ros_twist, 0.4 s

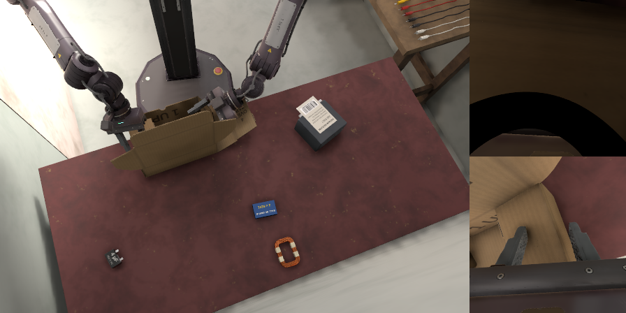R 576 -144 913, 50 17 -85, -6 -97 -23, 54. L 513 46 897, 27 -88 -40, 96 29 0, 75. Base. Camera 1031 51 1975, -34 8 -94, 15 99 3

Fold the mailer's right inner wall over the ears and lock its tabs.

right_twist: {linear: {x: 0.000, y: 0.000, z: 0.000}, angular: {x: 0.00, y: 0.00, z: 0.00}}
right_gripper: {position: 0.055}
left_twist: {linear: {x: -0.003, y: 0.007, z: 0.017}, angular: {x: -0.36, y: 0.23, z: -0.12}}
left_gripper: {position: 0.075}
cmd_vel: {linear: {x: 0.000, y: 0.000}, angular: {z: 0.000}}
